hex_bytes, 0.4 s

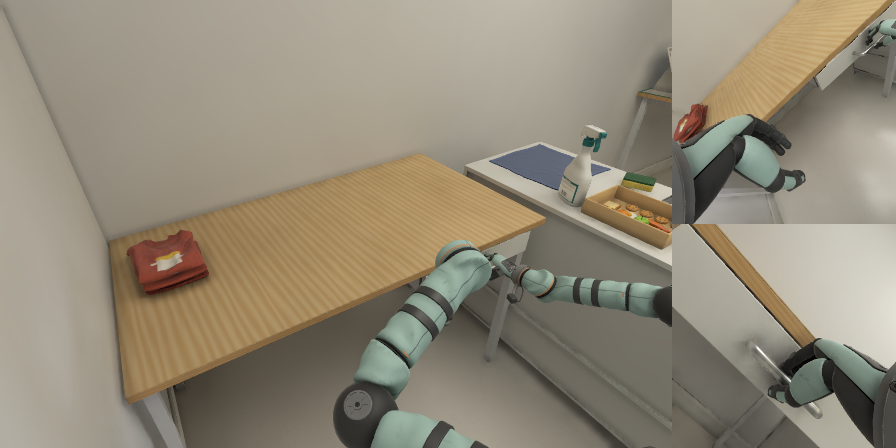R 443 825 970, -32 75 58, -36 -67 65, 8, tips 13 29 105, 18 50 105, 3 50 105. L 190 621 586, 16 98 -11, 48 -17 -86, 33, tips 13 -17 104, 18 -62 106, 4 -62 105. Base. Camera 1523, -2 55 84, 100 4 0

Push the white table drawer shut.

7F683B836800800800CF8800800800800800800800800800800800800800800800999800800800800800800800800800800800800
